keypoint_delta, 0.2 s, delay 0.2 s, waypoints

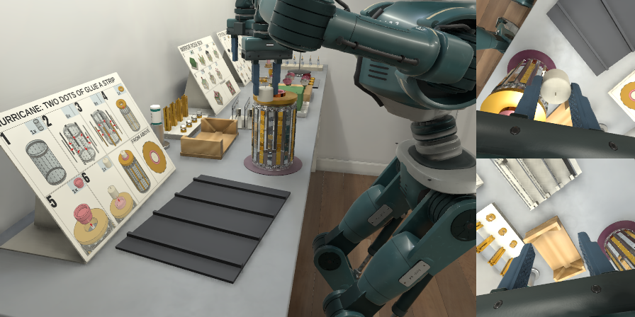R 21 201 1287, -1 100 0, 86 1 -51, 60. L 66 217 919, 0 100 -1, -98 0 -21, 36. Base. Camera 459, 0 40 92, 100 0 0

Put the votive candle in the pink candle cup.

R500500499500499502500500502 L540466583507499503492499500 B500501500
